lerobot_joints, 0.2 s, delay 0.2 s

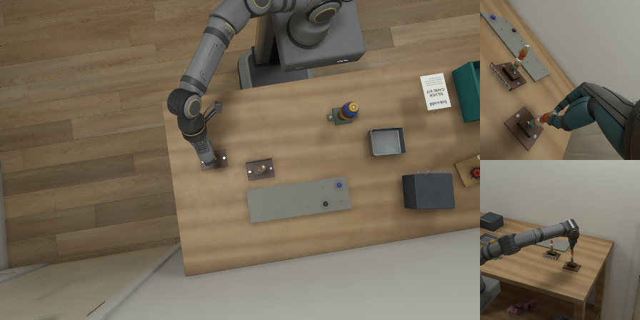R joints 84 56 62 60 -20 60 -49, 456 -395 134, 0 0 -100, 99 12 0, 5, tips 14 27 105, 13 51 106, 6 38 58. Torso joints 525. Base. Camera 579 -324 1011, -11 2 -99, 16 99 0
{"j1.pos": 84.5, "j2.pos": 56.4, "j3.pos": 62.0, "j4.pos": 59.8, "j5.pos": -20.4, "j6.pos": 60.2, "j7.pos": -49.4, "grip.pos": 6, "thumb_x.pos": 13.5, "thumb_y.pos": 27.3, "thumb_z.pos": 105.4, "index_x.pos": 12.9, "index_y.pos": 50.9, "index_z.pos": 106.3, "middle_x.pos": 5.7, "middle_y.pos": 38.0, "middle_z.pos": 58.5, "t1.pos": 524.8, "forward.pos": 0.0, "left.pos": 0.0, "turn_left.pos": 0.0}

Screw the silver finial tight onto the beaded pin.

{"j1.pos": 84.5, "j2.pos": 56.4, "j3.pos": 62.0, "j4.pos": 59.8, "j5.pos": -20.4, "j6.pos": 60.2, "j7.pos": -49.4, "grip.pos": 8, "thumb_x.pos": 2.9, "thumb_y.pos": 27.4, "thumb_z.pos": 105.4, "index_x.pos": 21.8, "index_y.pos": 51.4, "index_z.pos": 106.1, "middle_x.pos": 5.7, "middle_y.pos": 37.9, "middle_z.pos": 57.7, "t1.pos": 524.8, "forward.pos": 0.1, "left.pos": 0.2, "turn_left.pos": 0.0}
